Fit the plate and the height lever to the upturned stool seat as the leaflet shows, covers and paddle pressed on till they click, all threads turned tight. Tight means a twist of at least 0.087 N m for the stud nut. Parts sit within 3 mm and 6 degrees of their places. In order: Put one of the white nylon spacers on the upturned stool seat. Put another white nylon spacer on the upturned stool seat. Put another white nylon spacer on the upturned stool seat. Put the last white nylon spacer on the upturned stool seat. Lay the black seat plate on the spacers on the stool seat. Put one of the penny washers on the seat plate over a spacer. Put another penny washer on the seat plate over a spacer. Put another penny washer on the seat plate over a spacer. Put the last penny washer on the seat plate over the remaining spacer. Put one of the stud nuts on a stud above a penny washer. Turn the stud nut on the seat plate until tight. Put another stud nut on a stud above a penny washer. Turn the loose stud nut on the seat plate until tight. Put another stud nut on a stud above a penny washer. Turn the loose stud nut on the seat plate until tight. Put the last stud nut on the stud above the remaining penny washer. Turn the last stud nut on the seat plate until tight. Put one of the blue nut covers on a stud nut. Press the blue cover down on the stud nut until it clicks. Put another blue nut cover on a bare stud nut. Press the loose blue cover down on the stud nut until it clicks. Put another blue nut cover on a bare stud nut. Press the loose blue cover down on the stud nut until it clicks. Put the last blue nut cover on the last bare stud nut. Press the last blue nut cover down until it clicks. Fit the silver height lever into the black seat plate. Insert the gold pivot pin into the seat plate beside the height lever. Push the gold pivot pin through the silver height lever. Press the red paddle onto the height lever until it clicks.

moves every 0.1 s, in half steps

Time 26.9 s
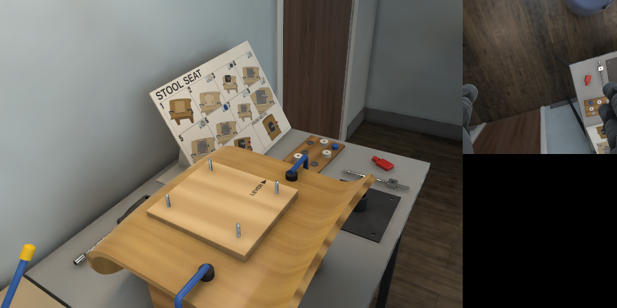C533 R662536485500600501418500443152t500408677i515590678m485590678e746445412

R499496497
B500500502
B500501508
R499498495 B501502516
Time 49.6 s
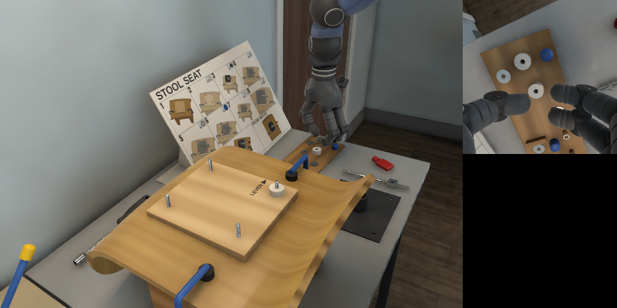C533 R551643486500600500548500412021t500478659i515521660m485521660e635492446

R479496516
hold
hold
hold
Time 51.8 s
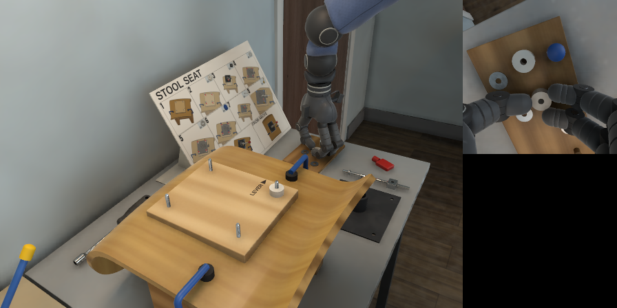C533 R550654486500600500548500413014t500479659i515518660m485513660e629498449

Rt500501500i500499500m500500499
Rt500503498i500498499m500500499
Rt500504498
Rt500503499m500499500
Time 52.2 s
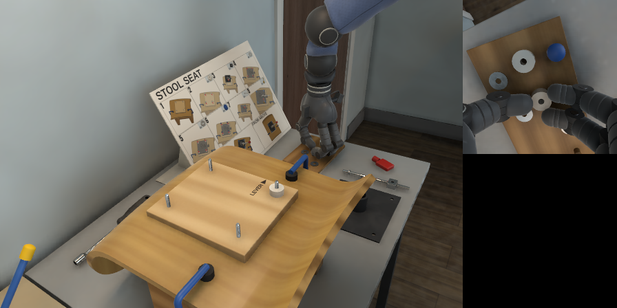C533 R550654486500600500548500413012t500481658i515517660m485513660e629498449

R500490496
R499474495i500497499m500498499
R492460486t500503499m500497499e508496498
R482450471e506494497
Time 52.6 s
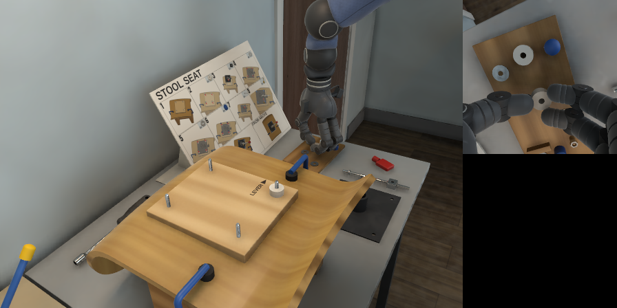C533 R548649484500600500548500412011t500482658i515517660m485512660e631497448

R470442455i500496499
R458438441
R454434432t500503499i500496498m500498499
R451430428t500504498i500495497
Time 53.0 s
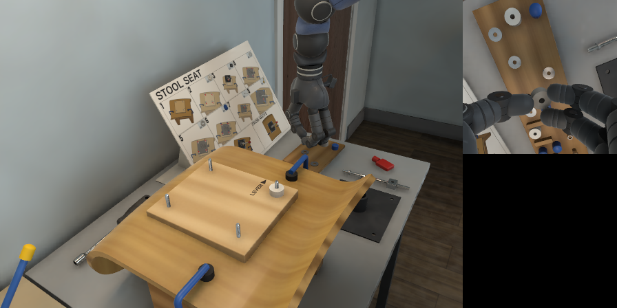C533 R541637473500600501548501412010t500482658i515517661m485512659e632492446

R450430427m500497499
R449430424m500498499
R449430424t500505498i500494497
R449430424m500499500e478498501
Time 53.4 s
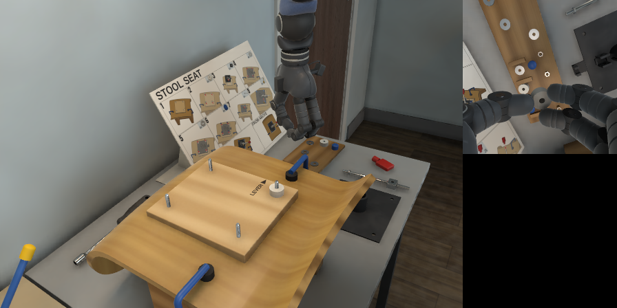C533 R530622457500600501548501412009t500482658i515517661m485510659e629487444

R452434424
R453436422
R453438418
R454440416
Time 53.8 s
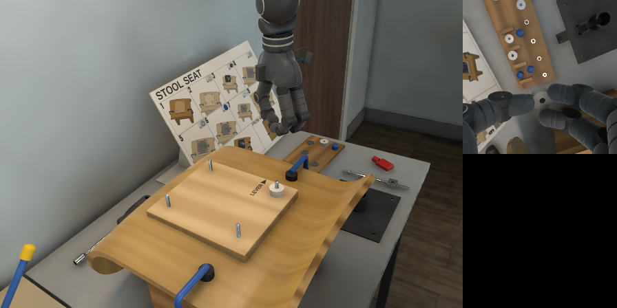C533 R518607438500600501548501412009t500482658i515517661m485510659e623486443

R457446411
R457450406
R460456405
R462462402
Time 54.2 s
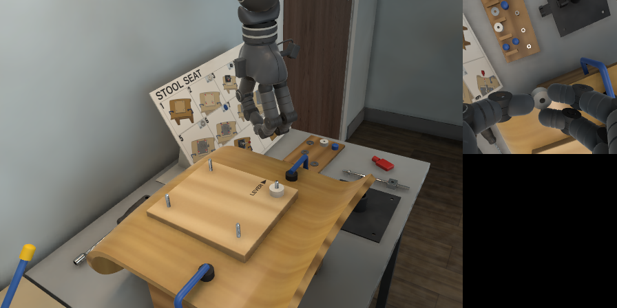C533 R508597419500600501548501412009t500482658i515517661m485510659e614486443

R466468399i500493496m500500501
R468472394
R472480392
R475488391
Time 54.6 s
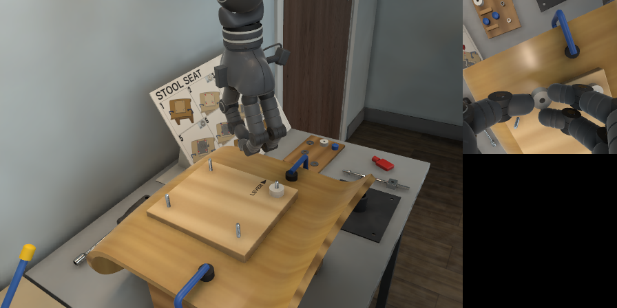C533 R501592396500600501548501412009t500482658i515517661m485509659e600488443

R479492396
R481496404
R485498410499500502500
R485498413e446478474
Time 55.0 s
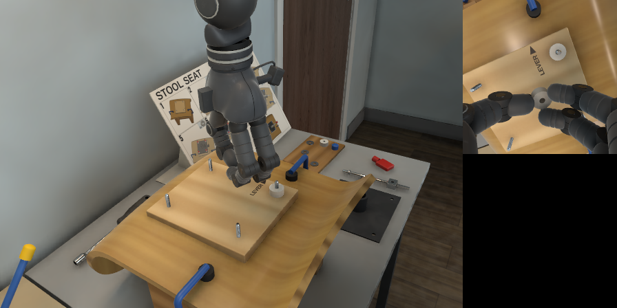C533 R497592375500600501548501412009t500482658i515517661m485509659e584488440

R486496416e457436450
R486496416e463412432
R485496418e461432439
R488504433e463472465
